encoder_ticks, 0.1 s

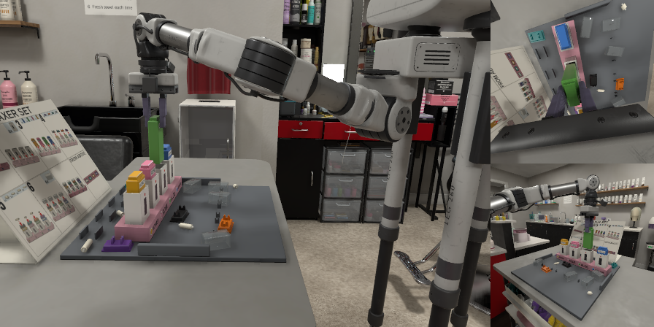R joints -37 107 80 84 74 101 43, 785 -73 226, 0 0 -100, -100 6 0, 25. Torso joints 580. Base. Camera 589 871 379, -3 -96 -26, -100 3 2
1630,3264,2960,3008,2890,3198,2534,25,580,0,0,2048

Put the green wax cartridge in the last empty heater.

1629,3260,2963,3012,2894,3193,2532,13,580,0,0,2048
